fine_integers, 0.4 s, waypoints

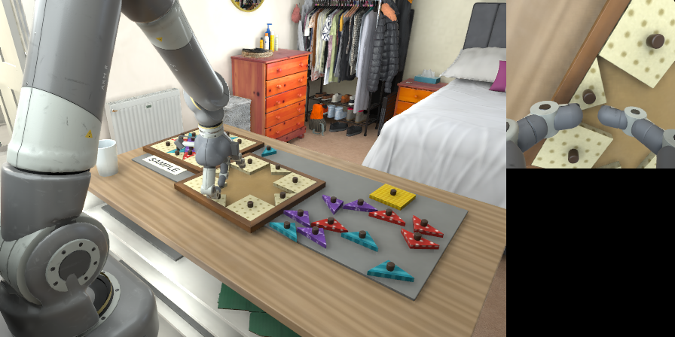R 524 164 58, 14 7 -99, 89 43 16, 15, tips 0 -21 158, 30 116 164, 0 18 161, -30 117 164. Base. Camera -46 -461 533, 67 59 -44, 66 -75 -1
52353,16391,5785,16266,25797,2116,1508,0,-2053,15769,3034,11616,16413,0,1785,16053,-3034,11664,16372,0,0,0

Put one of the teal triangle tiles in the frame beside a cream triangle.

53853,844,7006,15462,26323,2109,1657,0,-2103,15769,3034,12392,15683,0,1841,16050,-3034,12429,15724,3,0,4
